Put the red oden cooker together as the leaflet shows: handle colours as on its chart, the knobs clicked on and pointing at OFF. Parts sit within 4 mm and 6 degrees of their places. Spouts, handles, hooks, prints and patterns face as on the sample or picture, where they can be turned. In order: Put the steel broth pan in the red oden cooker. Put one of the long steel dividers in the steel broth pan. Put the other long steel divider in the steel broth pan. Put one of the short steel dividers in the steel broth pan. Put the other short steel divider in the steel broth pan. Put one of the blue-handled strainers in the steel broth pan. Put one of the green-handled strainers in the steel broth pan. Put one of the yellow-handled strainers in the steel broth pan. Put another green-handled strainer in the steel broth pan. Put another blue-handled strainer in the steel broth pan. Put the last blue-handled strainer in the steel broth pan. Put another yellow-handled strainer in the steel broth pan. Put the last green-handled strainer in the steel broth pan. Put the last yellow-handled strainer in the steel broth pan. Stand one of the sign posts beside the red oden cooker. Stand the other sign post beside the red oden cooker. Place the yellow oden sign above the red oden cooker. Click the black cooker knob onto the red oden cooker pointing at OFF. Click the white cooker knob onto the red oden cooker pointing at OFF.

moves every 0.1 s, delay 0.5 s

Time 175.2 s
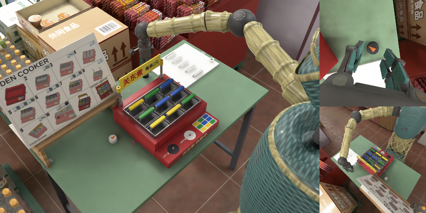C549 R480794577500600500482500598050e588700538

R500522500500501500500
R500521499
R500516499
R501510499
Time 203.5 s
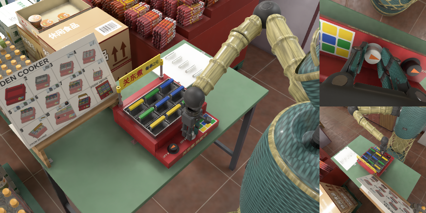C549 R535796466500600500433500426035e615694545

hold
hold
R500500500500500500512
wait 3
R500494499
R500480499
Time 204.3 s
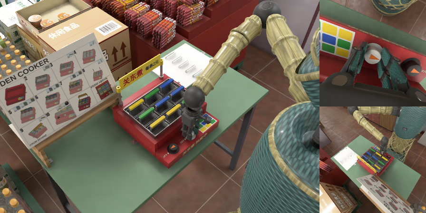C549 R535796466500600500433500426035e614694545

R502465501500500500523e513483499
R506452506e524478499
R510446510e532475499
R513444513e537476498
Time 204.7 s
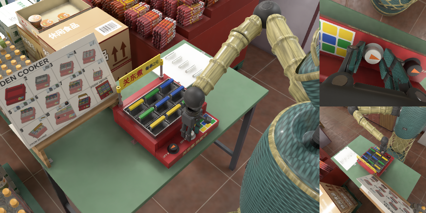C549 R535796467500600500433500426047e615694545

R513449512e534481497
R510461509e527486498
R506476506e515491498
R502490503e505496499
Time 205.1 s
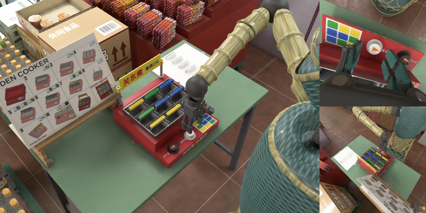C549 R537779468500600500433500426069e621687545

Re501499500
R500500499
hold
hold
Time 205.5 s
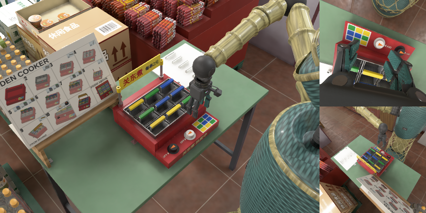C549 R542760473499600500433500426070e635679544

hold
hold
hold
hold
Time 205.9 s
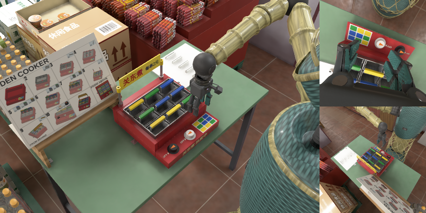C549 R543758473500600500433500426070e637678544

hold
hold
hold
hold
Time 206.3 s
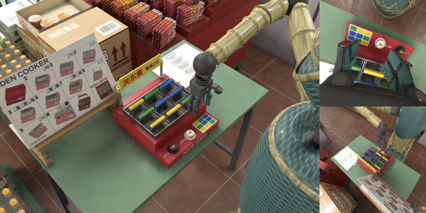C549 R543758473500600500433500426070e637678544

hold
hold
hold
hold
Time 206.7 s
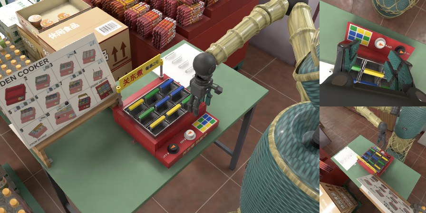C549 R543758473500600500433500426070e637678544

done
